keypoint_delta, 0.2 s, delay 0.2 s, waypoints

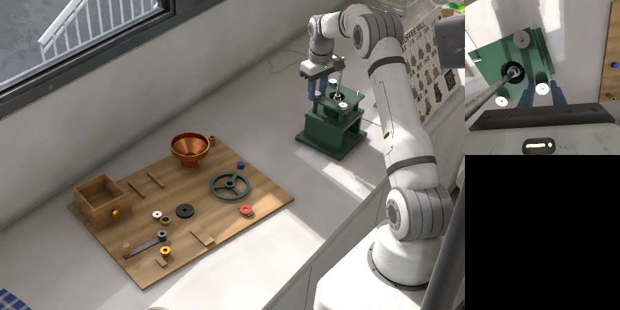R 275 1054 1578, 2 100 0, -81 2 -59, 32. Base. Camera 1233, 1 64 77, 100 -2 0

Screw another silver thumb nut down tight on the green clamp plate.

R500501499460500527542498474 B500500500
